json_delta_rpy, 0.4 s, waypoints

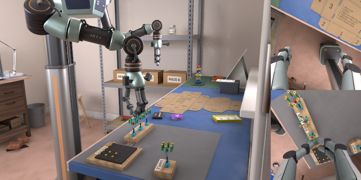R 318 -462 120, 0 0 -100, 73 -68 0, 8, tips 0 -14 146, 12 12 147, -12 12 147. L 420 312 209, 0 0 -100, 0 -100 0, 126, tips 0 75 145, 12 -74 147, -12 -74 147. Base. Camera 383 -1301 389, -7 97 -22, 100 6 -3

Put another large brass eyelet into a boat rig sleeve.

{"right": {"position": {"x": -31.1, "y": -79.5, "z": -21.1}, "rotation": {"roll": 0.1, "pitch": 0.0, "yaw": 0.0}, "thumb": {"thumb_x": 0.0, "thumb_y": -0.1, "thumb_z": 0.0}, "index": {"index_x": 0.0, "index_y": 0.0, "index_z": 0.4}, "middle": {"middle_x": 0.0, "middle_y": 0.5, "middle_z": 0.1}}, "left": {"position": {"x": 0.1, "y": 0.0, "z": 0.0}}, "base": {"forward": 0.1, "left": 0.1, "turn_left": 0.0}}
